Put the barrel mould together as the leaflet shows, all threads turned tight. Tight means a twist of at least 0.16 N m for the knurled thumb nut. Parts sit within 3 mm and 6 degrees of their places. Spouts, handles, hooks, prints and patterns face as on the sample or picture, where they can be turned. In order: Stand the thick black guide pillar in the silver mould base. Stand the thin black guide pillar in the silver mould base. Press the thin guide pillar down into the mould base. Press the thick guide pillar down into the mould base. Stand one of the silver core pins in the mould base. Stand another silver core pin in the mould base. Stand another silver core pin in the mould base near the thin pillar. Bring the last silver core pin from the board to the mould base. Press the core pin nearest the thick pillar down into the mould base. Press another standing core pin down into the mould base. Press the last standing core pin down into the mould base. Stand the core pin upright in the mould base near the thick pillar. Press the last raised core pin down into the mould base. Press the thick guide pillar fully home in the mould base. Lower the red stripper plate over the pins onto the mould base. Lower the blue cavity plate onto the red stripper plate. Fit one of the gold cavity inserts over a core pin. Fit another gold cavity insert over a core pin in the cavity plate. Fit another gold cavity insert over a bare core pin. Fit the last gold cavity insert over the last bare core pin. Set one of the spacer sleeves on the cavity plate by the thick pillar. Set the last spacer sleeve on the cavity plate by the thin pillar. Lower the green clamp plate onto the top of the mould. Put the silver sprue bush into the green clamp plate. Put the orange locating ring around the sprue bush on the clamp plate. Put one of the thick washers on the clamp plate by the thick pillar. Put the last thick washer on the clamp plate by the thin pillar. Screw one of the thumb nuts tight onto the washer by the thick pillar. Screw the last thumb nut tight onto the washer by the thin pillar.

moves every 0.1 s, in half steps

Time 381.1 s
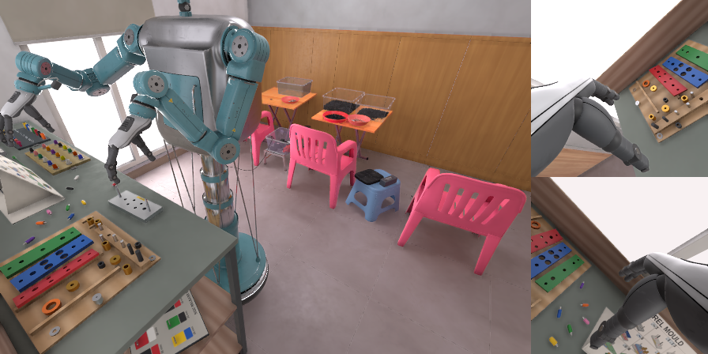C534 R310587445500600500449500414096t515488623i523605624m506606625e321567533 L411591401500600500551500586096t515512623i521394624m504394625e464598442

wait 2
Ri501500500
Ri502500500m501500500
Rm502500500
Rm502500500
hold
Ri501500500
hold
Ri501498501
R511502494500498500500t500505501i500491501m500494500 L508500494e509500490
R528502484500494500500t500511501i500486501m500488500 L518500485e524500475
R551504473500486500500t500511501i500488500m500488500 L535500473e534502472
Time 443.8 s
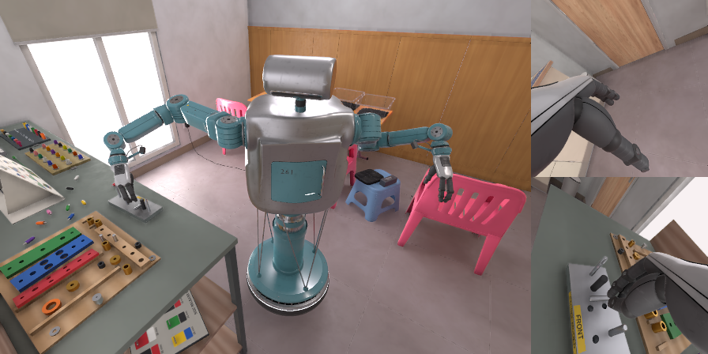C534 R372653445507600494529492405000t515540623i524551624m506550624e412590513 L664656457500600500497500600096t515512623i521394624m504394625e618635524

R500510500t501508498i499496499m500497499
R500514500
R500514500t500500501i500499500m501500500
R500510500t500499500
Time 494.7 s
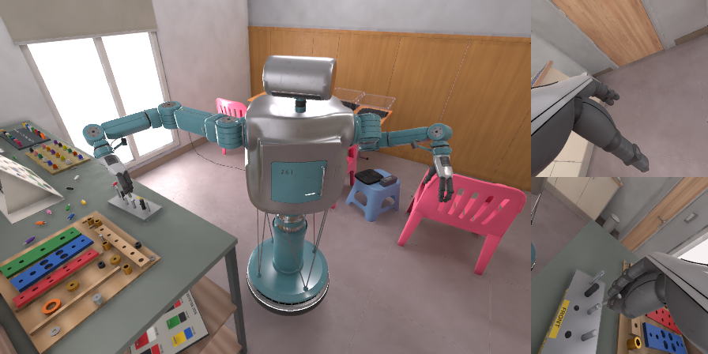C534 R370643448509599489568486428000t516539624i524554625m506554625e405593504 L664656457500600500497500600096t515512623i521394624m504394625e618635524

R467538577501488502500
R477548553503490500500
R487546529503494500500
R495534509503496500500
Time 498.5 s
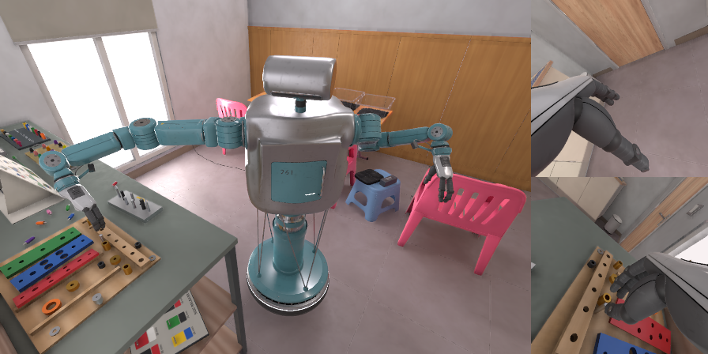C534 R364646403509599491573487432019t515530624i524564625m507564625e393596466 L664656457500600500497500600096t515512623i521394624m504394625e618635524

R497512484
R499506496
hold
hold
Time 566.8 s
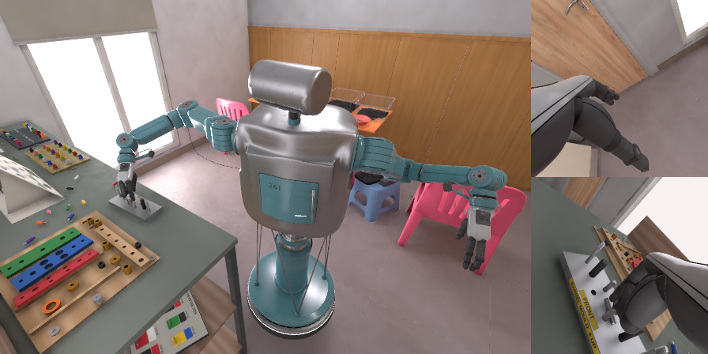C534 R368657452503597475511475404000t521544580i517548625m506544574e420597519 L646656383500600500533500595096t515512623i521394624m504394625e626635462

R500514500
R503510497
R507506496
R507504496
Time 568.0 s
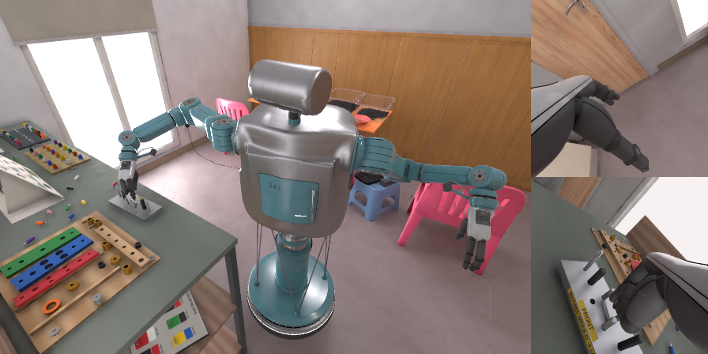C534 R371653450502597476507476403000t521544580i517548625m506544574e423595520 L646656383500600500532500595096t515512623i521394624m504394625e626635462

R502476499513528500500
R502478499513532500500e519444507
R502480499512532498500e515438503
R500480497512534498500e513436497
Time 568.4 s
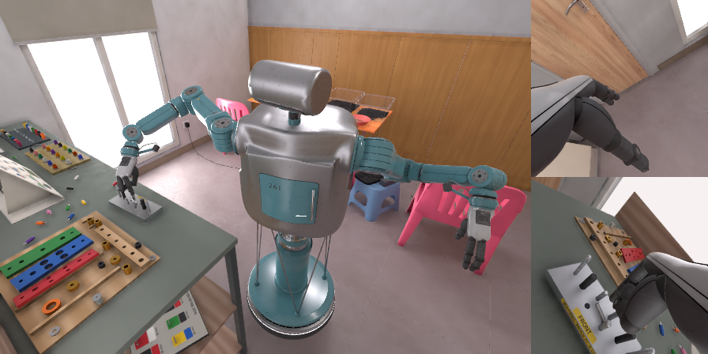C534 R371649451498599485487485402000t521544580i517548625m506544574e426584522 L646656383500600500532500595096t515512623i521394624m504394625e626635462

R499480498513534497500
R499482498513532497500
R500480497512532495500
R500478497512532495500
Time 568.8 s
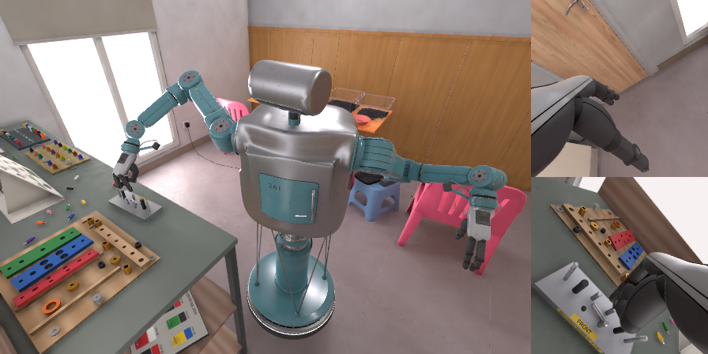C534 R371645450498600495463495407000t521544580i517548625m506544574e428569518 L646656383500600500532500595096t515512623i521394624m504394625e626635462

R499480498510530497500
R499488498506520498500
hold
hold
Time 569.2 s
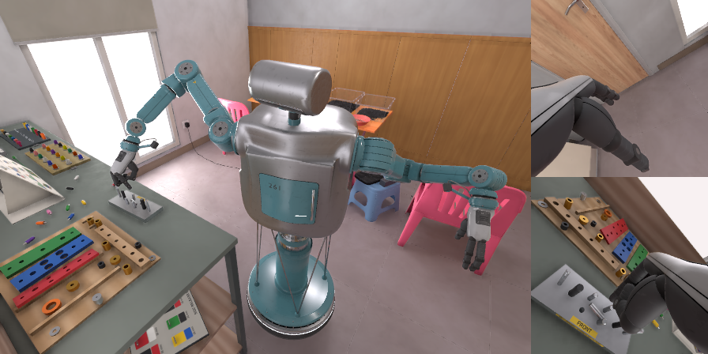C534 R370642450500600500450500414000t521544580i517548625m506544574e428559513 L646656383500600500532500595096t515512623i521394624m504394625e626635462

R500500500
hold
Rt500501508i499508502
Rt498492529i497527504
Rt496468543i498544502
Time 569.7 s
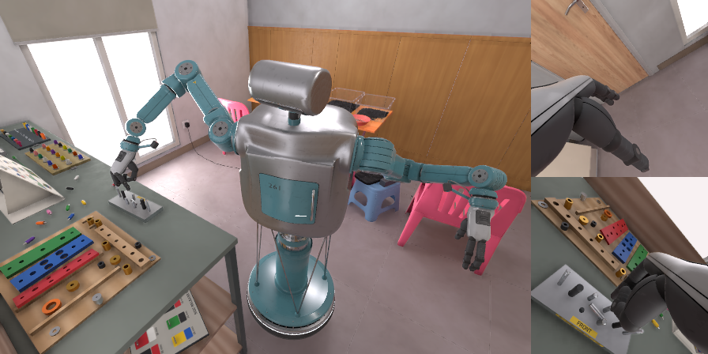C534 R370642450500600500450500413000t520542597i516560628m506544574e428559513 L646656383500600500533500595096t515512623i521394624m504394625e626635462

Rt495449535i499545499
Rt497453517i501538495
Rt498469502i500523495
Rt499486498
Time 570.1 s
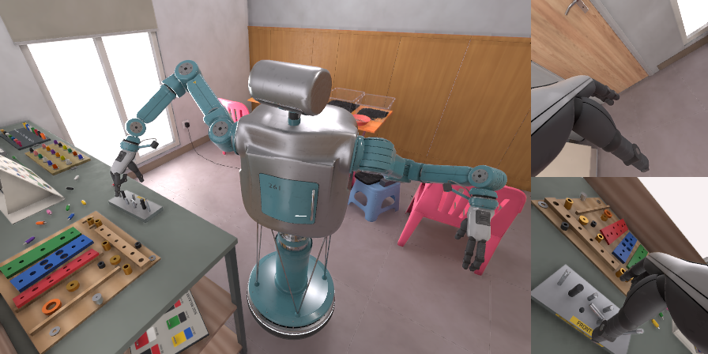C534 R370642450500600500450500413066t515491624i515601625m506544574e428559513 L646656383500600500533500595096t515512623i521394624m504394625e626635462

hold
Rt500504501i500498501
R500502500t500511501i500492501
R500504500499502498500i500488501
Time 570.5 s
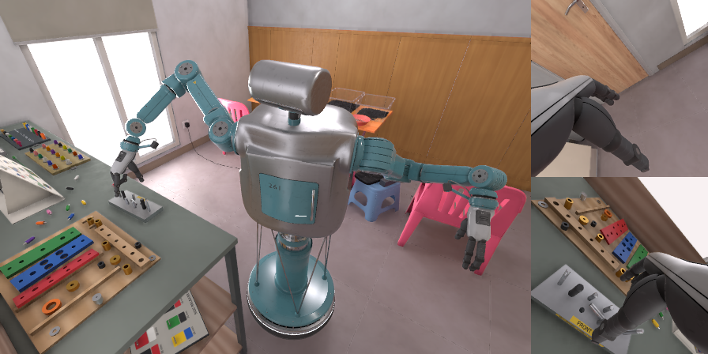C534 R370642450500600500450500413060t515496625i515597626m506544574e428559513 L646656383500600500533500595096t515512623i521394624m504394625e626635462

R500506500499504498500t500511499i500489497
R500506500500504500500t500509495i500490492
R502506499500504500500t500511488i500490485
R500508497500504500500t501512484i501489485
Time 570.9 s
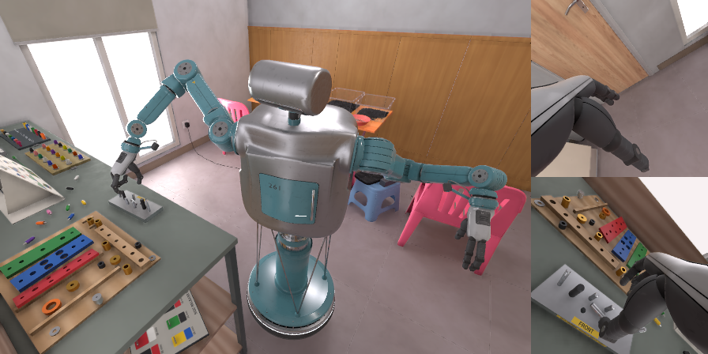C534 R371644450500600499447500415038t515509618i515582615m506544574e427558512 L646656383500600500533500595096t515512623i521394624m504394625e626635462

R500508497t501510486i501490489
R500508497500502500500t501511492i501490496
R500508500500504500500t501511497i501491499
R500510500500504500500t501511499i501495500
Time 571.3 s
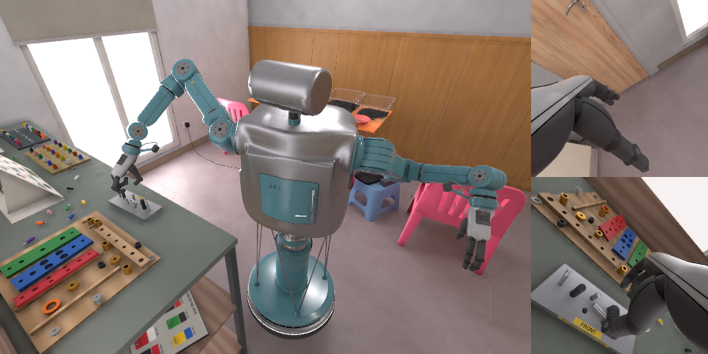C534 R371646450500600500445500416020t517522607i517570608m506544574e426557511 L646656383500600500533500595096t515512623i521394624m504394625e626635462

R500510500500504500500t501509500i501495500
R502510499500504500500t500499500i500499499
R500510497500504500500t499495499i500496498m500500498
R499510498500504500500t500497500i500497500m501500500
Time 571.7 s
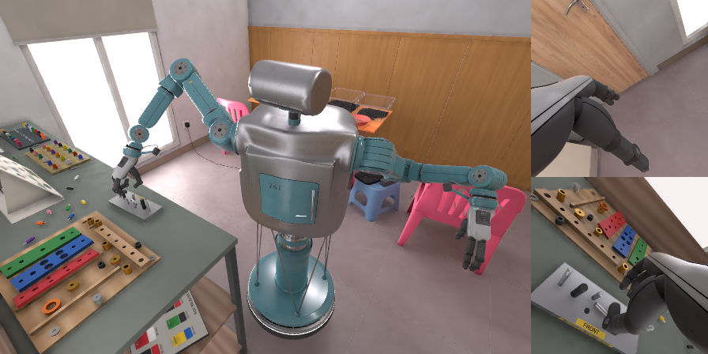C534 R371648449500600499443500418016t517524606i517567607m506544573e425556509 L646656383500600500533500595096t515512623i521394624m504394625e626635462

R499510498500504500500t500502500m500500501
R502510499m500500501
R502508499500502500500t500505500
Rt500501499i500498499
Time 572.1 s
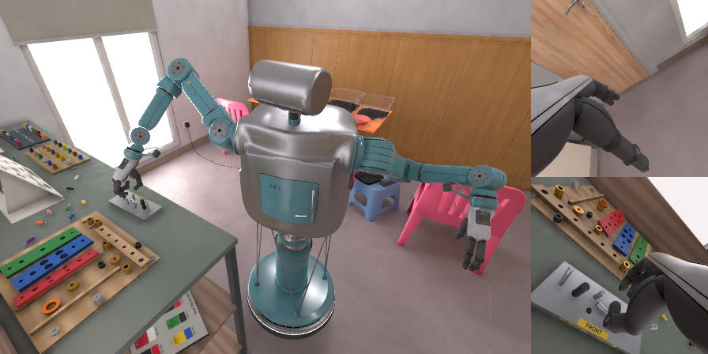C534 R371650449500600499441500419012t517528607i517565608m506543574e423556508 L646656383500600500533500595096t515512623i521394624m504394625e626635462

Ri500499500
Rt500500499i500499499
Rt500502499i500497499m500500498
R499508498t500500501i500501500m500500501
R497518500501502502500t500500501i500499500m500500501
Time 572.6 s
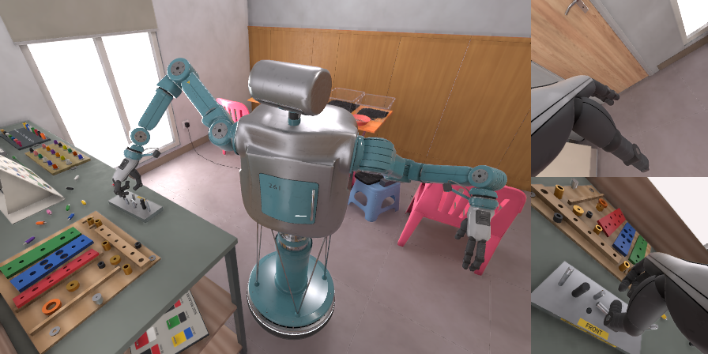C534 R371650449500600499441500419009t517529606i518563607m506543573e423556507 L646656383500600500533500595096t515512623i521394624m504394625e626635462

R497524500501504502500t501501501i500502501m500500501
R499524498
R499524498
R497526500
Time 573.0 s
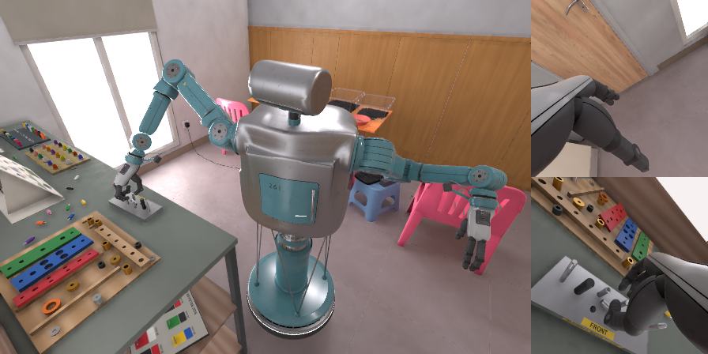C534 R370655449500600500440500420010t518530607i518565608m506543574e420557504 L646656383500600500533500595096t515512623i521394624m504394625e626635462

R499526498
R500524500
R501524502
R500524500
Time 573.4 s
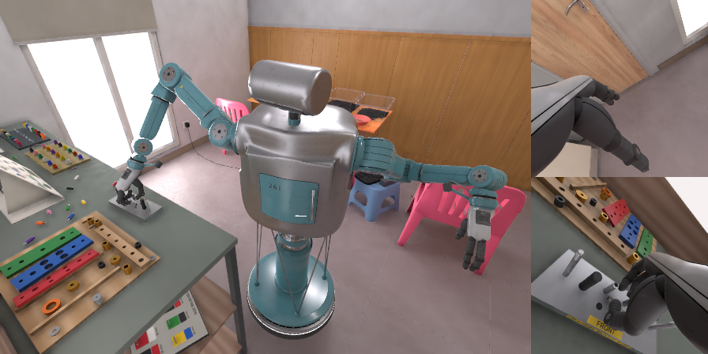C534 R370661449500600500440500420009t518530607i518565608m506543574e416559503 L646656383500600500533500595096t515512623i521394624m504394625e626635462

R500524500
R500522500
R500512500
R500504500
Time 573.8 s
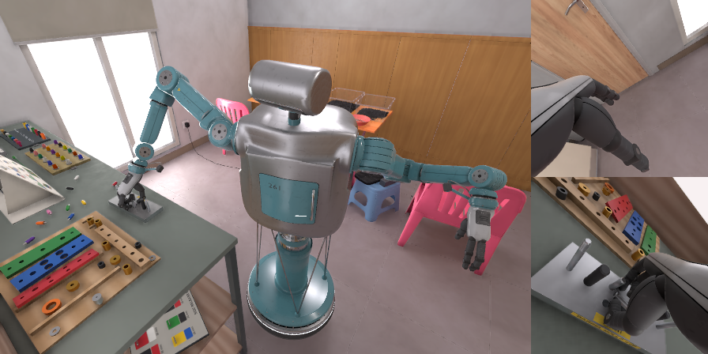C534 R370665449500600500440500420009t518530607i518565608m506543574e414561502 L646656383500600500533500595096t515512623i521394624m504394625e626635462

hold
hold
Rt500505500i500496500
Ri500495500
hold
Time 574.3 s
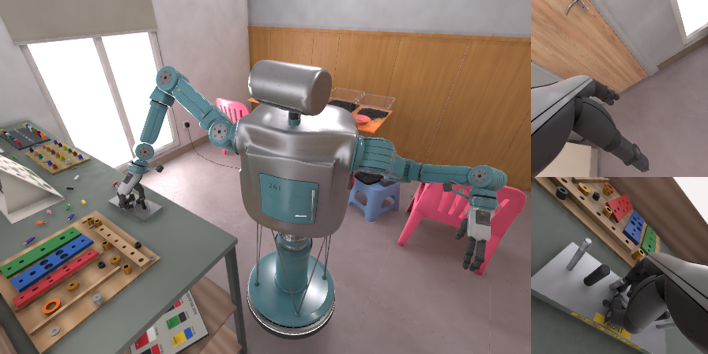C534 R370665449500600500440500420004t518534607i518561608m506543574e414561502 L646656383500600500533500595096t515512623i521394624m504394625e626635462

Ri501495500
R500502500i501495500
Rt500501500
hold
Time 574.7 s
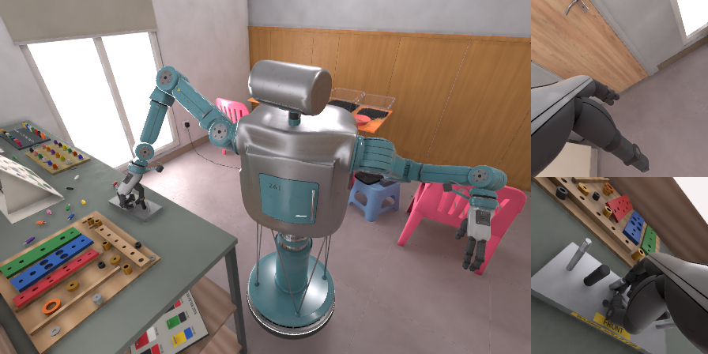C534 R370665449500600500440500420001t518535607i519557608m506543574e414561502 L646656383500600500533500595096t515512623i521394624m504394625e626635462

Rt500500499i500499499
Rt500501498i500498499m500500497
hold
Rt500503498i500497499m500500497
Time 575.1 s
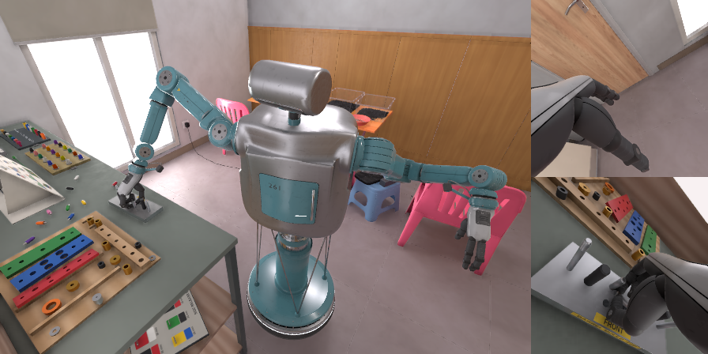C534 R370665449500600500440500420000t518535605i519556607m506543572e414561502 L646656383500600500533500595096t515512623i521394624m504394625e626635462

Rt500503499m500500497
Rm500500497
Rm500500497
Rm500500497
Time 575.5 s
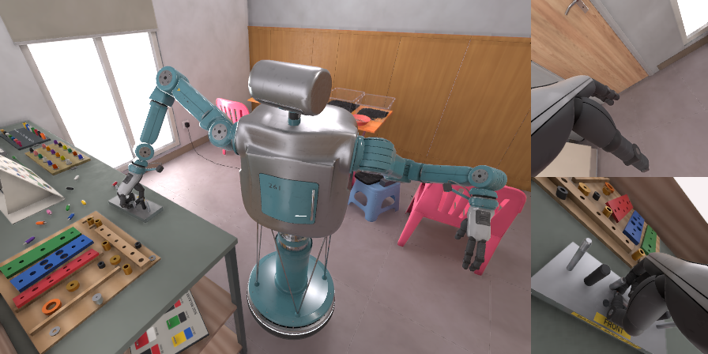C534 R370665449500600500440500420000t518535606i519556607m506543568e414561502 L646656383500600500533500595096t515512623i521394624m504394625e626635462

R500500500m500500497
R500496500t501503499m500500497
R500490500
R500486500
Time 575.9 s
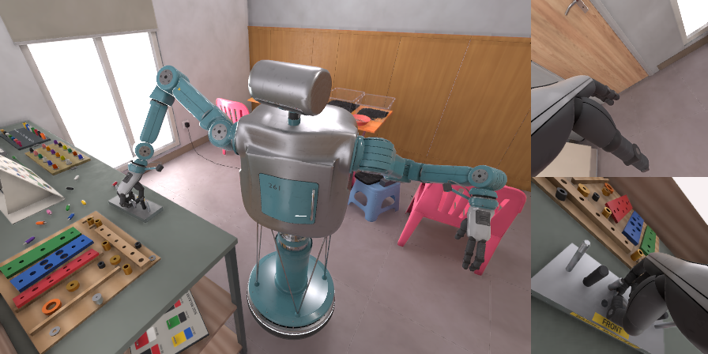C534 R370664449500600500440500420000t518535606i519556607m506543565e414561502 L646656383500600500533500595096t515512623i521394624m504394625e626635462

R500484500
R500480500
R500478500
R500476500
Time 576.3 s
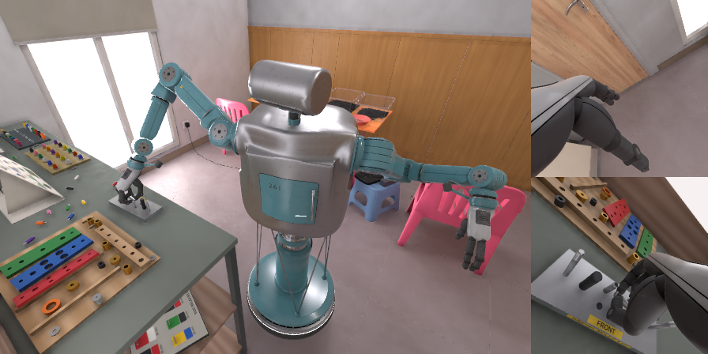C534 R370660449500600500440500420000t518535606i519556607m506543565e417559503 L646656383500600500533500595096t515512623i521394624m504394625e626635462

R500474500
R500470500
R500466500
R500458500
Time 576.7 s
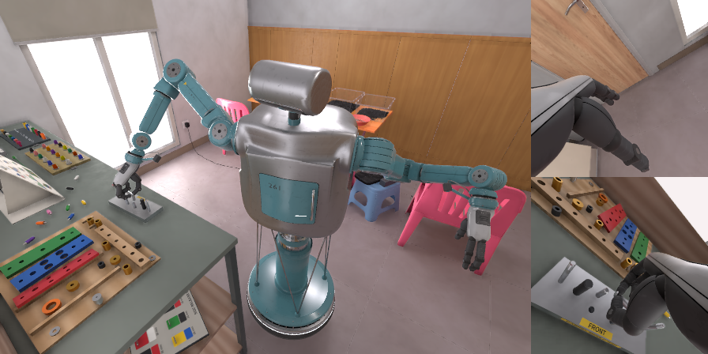C534 R370653449500600500440500420000t518535606i519556607m506543565e420556505 L646656383500600500533500595096t515512623i521394624m504394625e626635462

R500458500e521478501
R499462498e517480499
R499474498e513488503
R500486500e508496504
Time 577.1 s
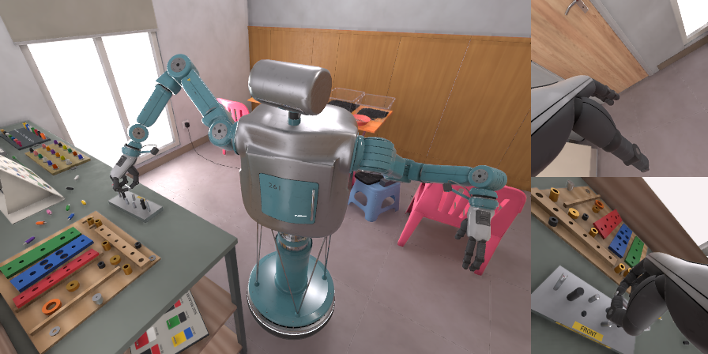C534 R370646449500600500440500420000t518535606i519556607m506543565e424552506 L646656383500600500533500595096t515512623i521394624m504394625e626635462

Re504500502
hold
hold
R502480496500502497500
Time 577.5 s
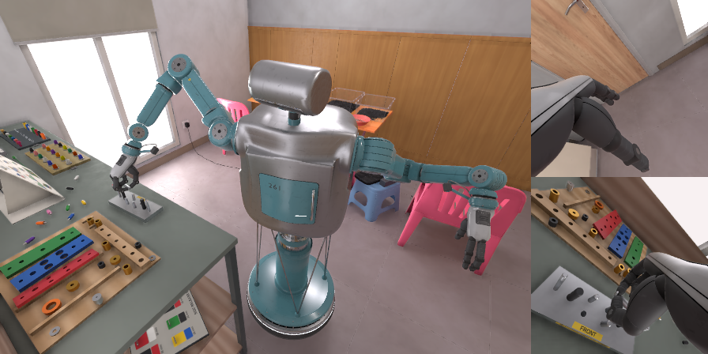C534 R370645449500600500440500420000t518535606i519556607m506543565e425552506 L646656383500600500532500595096t515512623i521394624m504394625e626635462

R504462486498504494500
R510460471488510486500
R514468457479516478500e500514513
R515480449475518474500i501497499m500501499e491528518
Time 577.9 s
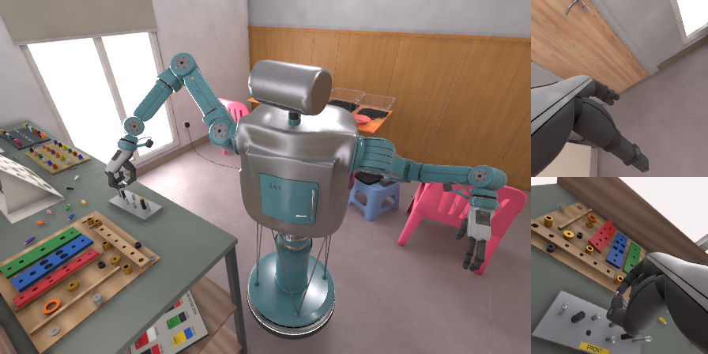C534 R373637441511599490433500426000t518535606i519556607m506543565e427552507 L646656383500600500533500595096t515512623i521394624m504394625e626635462

R515492449475518474500e484536518
R516500450474520475500e483534514
R516502453474520475500e485530510
R517502455474518478500e486536514
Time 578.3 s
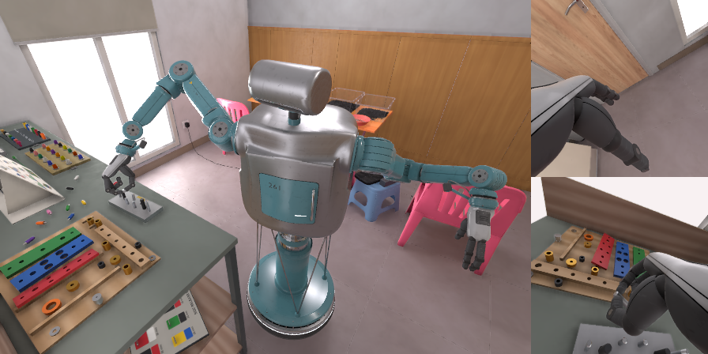C534 R377637430527591469423501436000t518535606i519556607m506544564e423558509 L646656383500600500533500595096t515512623i521394624m504394625e626635462

R517502455472518479500e487540516
R517504458471520480500
R517504458471520480500
R517504458469520482500
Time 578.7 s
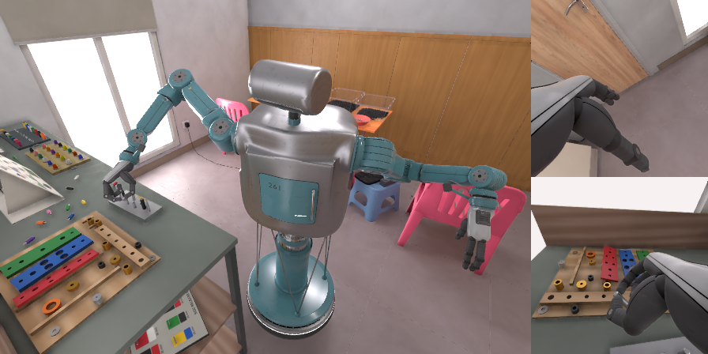C534 R381637420533578446415500448000t518535606i519556607m506544564e421566512 L646656383500600500533500595096t515512623i521394624m504394625e626635462

R517504458469520482500
R518504456467518483500
R520504455469518484500
R520504455467520486500
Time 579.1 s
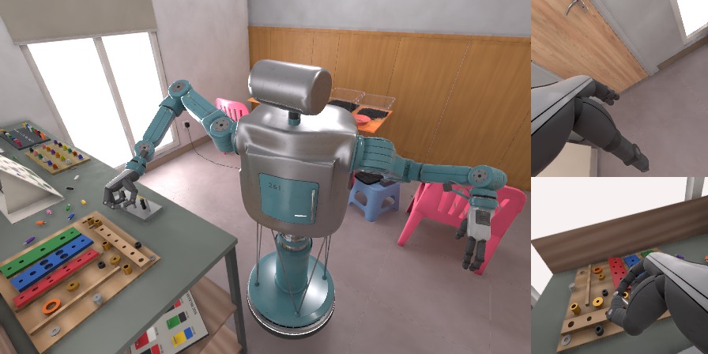C534 R385637410533558426408500460000t518535606i519556607m506544564e418577514 L646656383500600500533500595096t515512623i521394624m504394625e626635462

R521504454466520487500e482552500
R522504451467518488500e475554489
R522506448467518488500
R522508445467520491500
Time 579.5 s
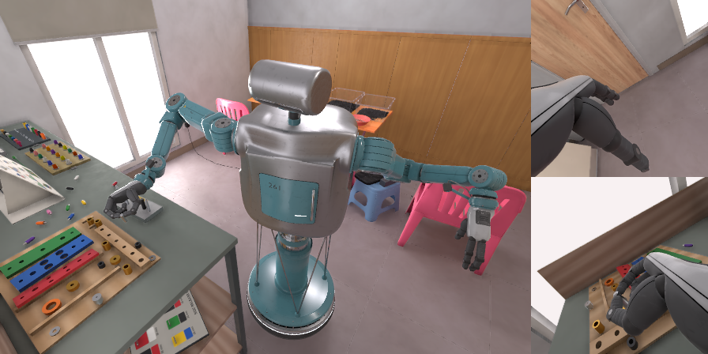C534 R389637398525535410404500473000t518535606i519556607m506544564e413589512 L646656383500600500533500595096t515512623i521394624m504394625e626635462

R522510442468520493500
R522518442475514495500
R521530446487508497500e442516421
R515548462494502499500e447504417
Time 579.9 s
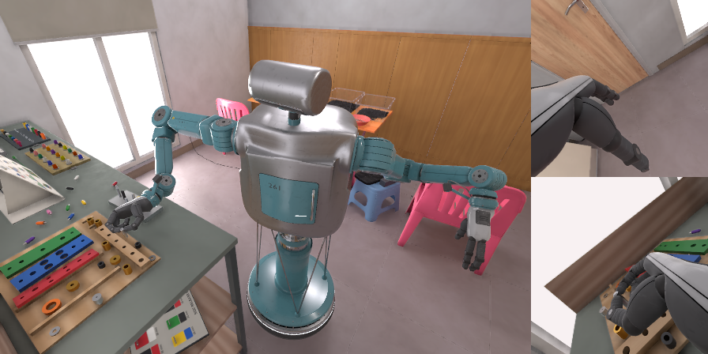C534 R393641386518520404402500482000t518535606i519556607m506544564e402597499 L646656383500600500532500595096t515512623i521394624m504394625e626635462

R509560477e454504423
R502552490500500500500e469504440
R500542497i500496498e481504459
R500524500
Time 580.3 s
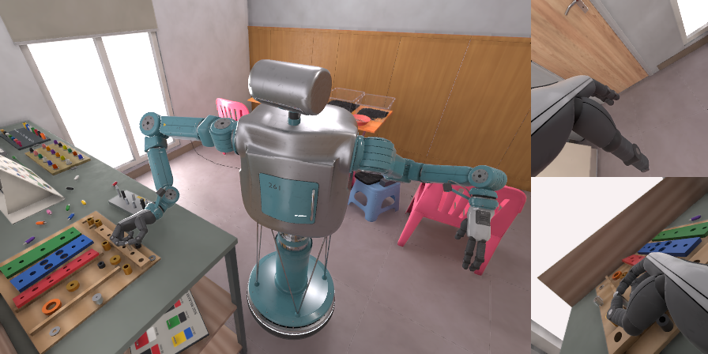C534 R394652384518519404402500481000t518535606i519555607m506544564e395598486 L646656383500600500533500595096t515512623i521394624m504394625e626635462

hold
hold
hold
R500504500
R500508500
